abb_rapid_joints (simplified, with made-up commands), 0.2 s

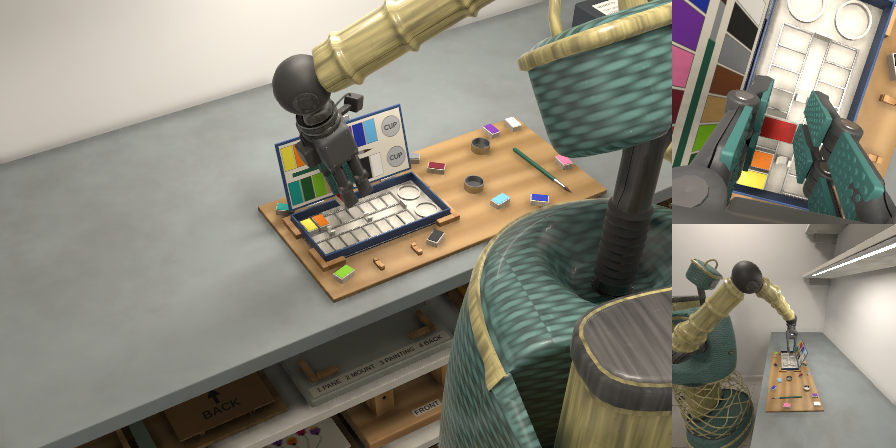R joints 133 -2 58 103 -58 -75 -25, 597 151 842, 11 -33 -94, -95 -31 0, 29. Torso joints 417. Camera -638 466 1827, 75 -18 -64, -23 -97 -1
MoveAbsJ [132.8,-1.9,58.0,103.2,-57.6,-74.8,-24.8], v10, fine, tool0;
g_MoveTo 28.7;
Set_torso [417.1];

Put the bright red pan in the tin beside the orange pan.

MoveAbsJ [131.8,-4.1,57.8,101.1,-56.4,-74.4,-23.0], v150, fine, tool0;
g_MoveTo 20.0;
